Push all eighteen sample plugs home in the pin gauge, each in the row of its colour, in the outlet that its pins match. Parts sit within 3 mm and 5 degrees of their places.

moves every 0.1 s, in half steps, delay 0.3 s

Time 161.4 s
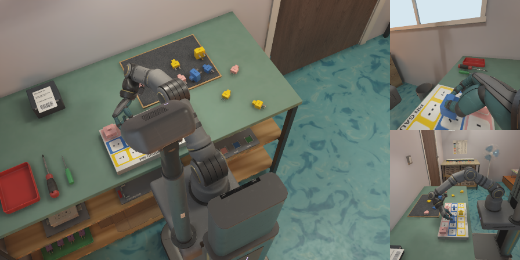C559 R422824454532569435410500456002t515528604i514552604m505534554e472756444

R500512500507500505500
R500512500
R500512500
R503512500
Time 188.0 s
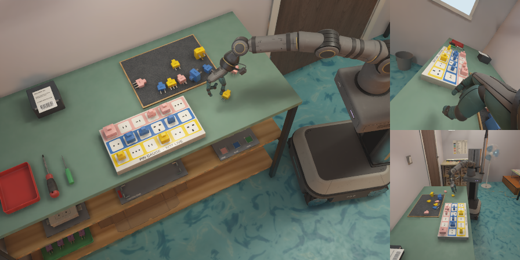C559 R506824497506594466401500483017t513519604i513560606m505536562e605774518

B520425532
B520425532
R500500500 B520426531
B519428530
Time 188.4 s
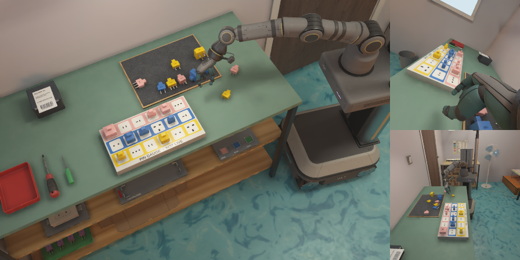C559 R497824508508594466403500476017t513519604i513560606m505536562e596774534

B518431529
B516436528
B515441525
B514446522
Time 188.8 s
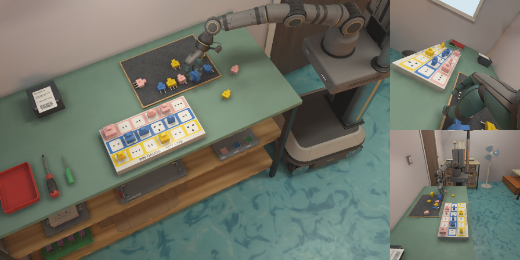C559 R486824520511594467405500467017t513519604i513560606m505536562e582773554

B512452520
B510459517
B508467514
B506475511
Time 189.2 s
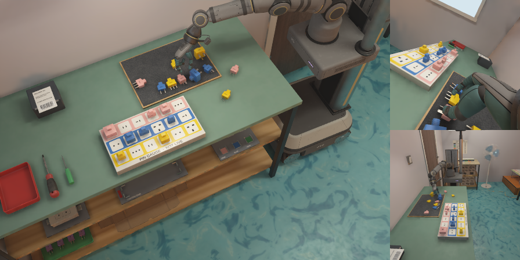C559 R476824528513594468408500461017t513519604i513560606m505536562e569773569

B504483508
B502491504
hold
hold
